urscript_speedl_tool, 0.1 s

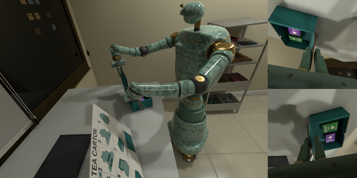R -159 448 919, 13 92 -36, 96 -2 29, 11. L -74 477 635, -20 71 68, -95 2 -30, 11. Base. Camera 631, -7 54 84, 99 13 0

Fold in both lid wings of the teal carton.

speedl(in_tool([0.000, 0.000, 0.000, 0.00, 0.00, 0.00]), a=5) # right
rq_move(236) # right
speedl(in_tool([-0.003, -0.007, -0.001, 0.00, 0.00, 0.00]), a=5) # left
rq_move(237) # left
set_base([0.000, 0.000, 0.00])
